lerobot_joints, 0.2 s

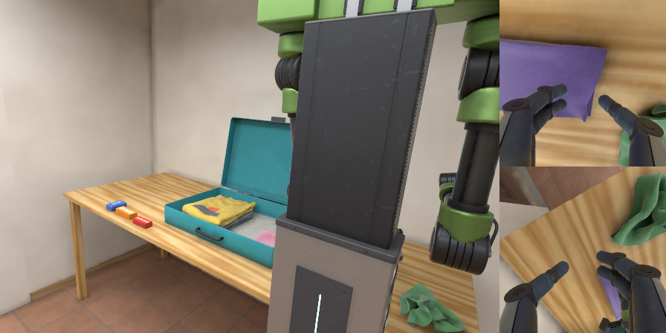R joints -3 -11 119 -16 -66 -156, 471 -229 202, 9 0 -100, -94 34 -8, 38, tips 0 -28 146, 12 27 146, -12 27 146. L joints -31 5 81 33 -70 110, 429 -40 57, 0 7 -100, -5 -100 -7, 43, tips 0 31 146, 12 -30 147, -12 -30 147. Torso joints 760. Base. Camera -706 -159 636, 80 55 -23, 57 -82 6
{"right_j1.pos": -2.9, "right_j2.pos": -10.8, "right_j3.pos": 119.4, "right_j4.pos": -15.7, "right_j5.pos": -66.4, "right_j6.pos": -156.0, "right_grip.pos": 30, "right_thumb_x.pos": 0.0, "right_thumb_y.pos": -27.9, "right_thumb_z.pos": 145.6, "right_index_x.pos": 11.5, "right_index_y.pos": 27.0, "right_index_z.pos": 146.3, "right_middle_x.pos": -11.5, "right_middle_y.pos": 26.7, "right_middle_z.pos": 146.5, "left_j1.pos": -30.5, "left_j2.pos": 4.7, "left_j3.pos": 80.6, "left_j4.pos": 33.3, "left_j5.pos": -70.1, "left_j6.pos": 110.5, "left_grip.pos": 34, "left_thumb_x.pos": 0.0, "left_thumb_y.pos": 30.6, "left_thumb_z.pos": 145.7, "left_index_x.pos": 11.5, "left_index_y.pos": -29.9, "left_index_z.pos": 146.8, "left_middle_x.pos": -11.5, "left_middle_y.pos": -29.5, "left_middle_z.pos": 146.7, "t1.pos": 759.9, "forward.pos": 0.0, "left.pos": 0.0, "turn_left.pos": 0.0}

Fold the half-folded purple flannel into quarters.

{"right_j1.pos": -2.9, "right_j2.pos": -10.8, "right_j3.pos": 119.4, "right_j4.pos": -15.7, "right_j5.pos": -66.4, "right_j6.pos": -156.0, "right_grip.pos": 30, "right_thumb_x.pos": 0.0, "right_thumb_y.pos": -27.1, "right_thumb_z.pos": 145.5, "right_index_x.pos": 11.5, "right_index_y.pos": 26.7, "right_index_z.pos": 146.2, "right_middle_x.pos": -11.5, "right_middle_y.pos": 26.9, "right_middle_z.pos": 146.4, "left_j1.pos": -31.1, "left_j2.pos": 5.1, "left_j3.pos": 78.6, "left_j4.pos": 33.7, "left_j5.pos": -68.3, "left_j6.pos": 109.9, "left_grip.pos": 35, "left_thumb_x.pos": 0.0, "left_thumb_y.pos": 30.8, "left_thumb_z.pos": 145.6, "left_index_x.pos": 11.5, "left_index_y.pos": -29.7, "left_index_z.pos": 146.8, "left_middle_x.pos": -11.5, "left_middle_y.pos": -29.8, "left_middle_z.pos": 146.7, "t1.pos": 759.9, "forward.pos": 0.1, "left.pos": 0.0, "turn_left.pos": 0.0}
